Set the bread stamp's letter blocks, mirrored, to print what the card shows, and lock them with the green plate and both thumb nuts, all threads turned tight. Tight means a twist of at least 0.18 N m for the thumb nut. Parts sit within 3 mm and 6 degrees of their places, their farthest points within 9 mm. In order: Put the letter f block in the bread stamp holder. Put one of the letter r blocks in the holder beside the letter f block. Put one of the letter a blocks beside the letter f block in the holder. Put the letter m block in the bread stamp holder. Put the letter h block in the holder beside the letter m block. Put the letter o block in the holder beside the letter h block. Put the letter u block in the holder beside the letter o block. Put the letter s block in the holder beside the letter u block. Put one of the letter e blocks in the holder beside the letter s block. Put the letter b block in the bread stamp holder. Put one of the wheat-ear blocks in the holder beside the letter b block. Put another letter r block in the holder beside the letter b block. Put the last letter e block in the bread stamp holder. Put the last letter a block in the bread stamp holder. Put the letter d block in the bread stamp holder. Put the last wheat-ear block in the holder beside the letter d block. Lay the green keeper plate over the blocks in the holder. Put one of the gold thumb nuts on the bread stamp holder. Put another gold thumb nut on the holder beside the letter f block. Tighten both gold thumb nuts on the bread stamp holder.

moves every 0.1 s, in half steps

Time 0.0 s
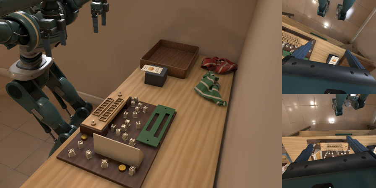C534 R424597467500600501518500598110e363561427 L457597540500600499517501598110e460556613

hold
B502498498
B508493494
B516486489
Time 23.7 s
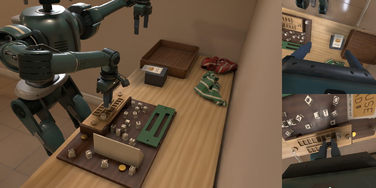C534 R477649447494600497459495409015e436576392 L509597541500600499537501593110e490573606

R500502500
R500516500e505500503
R500532500
R500532500
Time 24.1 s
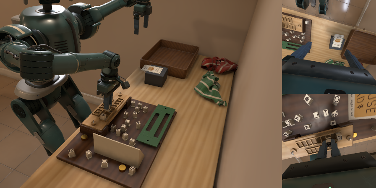C534 R477652447493600497460495409015e437576392 L509597541500600499537501593110e490572606

R500526500
R502514502
R504506501
R504504501502500498500
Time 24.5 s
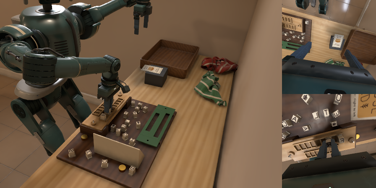C534 R477656447493600497460495409015e438578393 L509597541500600499537501593110e490572606

R500506500503500495500
R500508500507500491500
R498510500507500491500
R498506500
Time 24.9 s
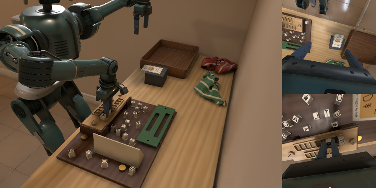C534 R477658447498600501460500409015e435580390 L509597541500600499537501593110e490573606

hold
R500502500500500500500
hold
R500502500500500500510
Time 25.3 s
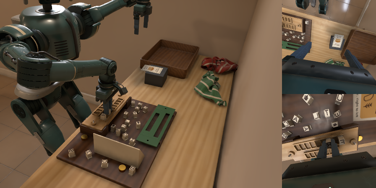C534 R477658447499600501460501409015e435580390 L509597541500600499537501593110e490572606

R500502500500500500509
R500498500500500500506
R500482500
R502468500
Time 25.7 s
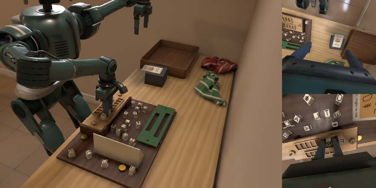C534 R477656447499600501460501409026e435579390 L509597541500600499537501593110e490573606

R504468501500498500500
R509476505500494500500
R530488512500480500500
R552498521500466500500
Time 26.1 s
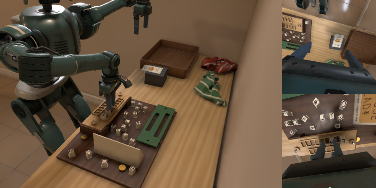C534 R480651448500600501466501406026e436577391 L509597541500600500537501593110e490572606

R573506530500452500500
R584514534500444500500
R586536534500444500500
R580558533500448500500
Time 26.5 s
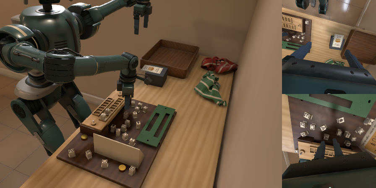C534 R499657456498600501509501400026e448582402 L509597541500600500537500593110e490572606

R560560526500460498500
R538546515500474498500
R519526507500488498500
R506510501500496498500
